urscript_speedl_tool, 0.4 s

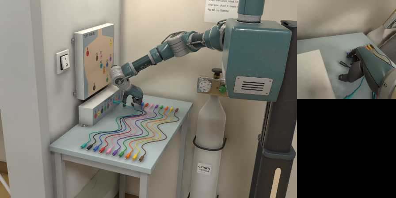R -54 641 1606, -12 94 32, 92 -1 38, 46, tips 15 5 125, 15 90 126, 7 44 74, -10 41 63, -22 40 58. Base. Camera 656, 2 36 93, 100 -4 0

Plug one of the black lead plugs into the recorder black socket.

speedl(in_tool([0.014, 0.000, -0.033, 0.00, 0.00, 0.00]), a=5)
rq_move(167)
set_thumb([0.003, 0.032, -0.039])
set_index([0.002, -0.036, -0.045])
set_middle([0.000, 0.000, 0.000])
set_ring([0.000, -0.002, 0.005])
set_little([0.002, -0.003, 0.004])
set_base([0.000, 0.000, 0.000])
